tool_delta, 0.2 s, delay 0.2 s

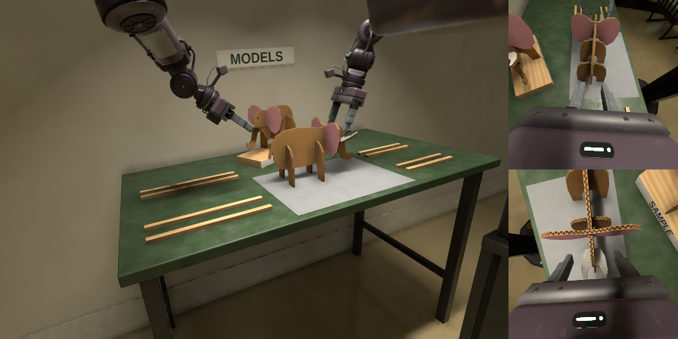R 259 200 896, -33 94 -9, -29 -1 96, 77. L -31 162 803, 74 64 22, 29 0 -96, 30. Base. Camera 363, -2 35 94, 100 7 0

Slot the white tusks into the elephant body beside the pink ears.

R455500437500500500500 L494502487500500500500 B500500500
